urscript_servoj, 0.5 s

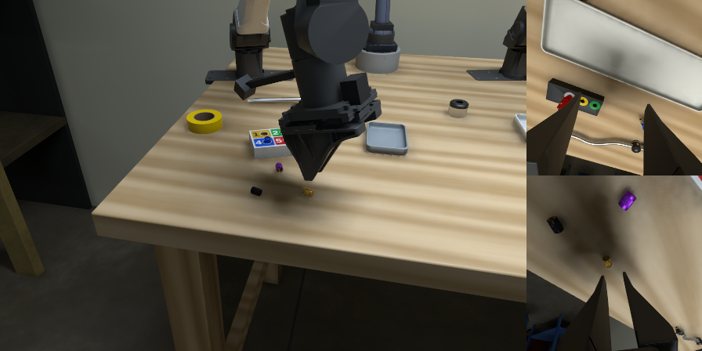R joints 12 46 59 63 77 -44, 530 -189 40, 16 27 -95, -85 53 1, 21. L joints -1 21 81 74 87 -1, 399 296 112, 7 -5 -100, 2 100 -5, 75. Camera 1003 -233 331, -84 -4 -54, -3 100 -1
servoj([0.2138, 0.7961, 1.0226, 1.1078, 1.3426, -0.7748]) # right
rq_move(183) # right
servoj([-0.0094, 0.3627, 1.4209, 1.2901, 1.5219, -0.0217]) # left
rq_move(0) # left

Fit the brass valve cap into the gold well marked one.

servoj([0.2074, 0.8102, 1.0367, 1.0806, 1.3456, -0.7795]) # right
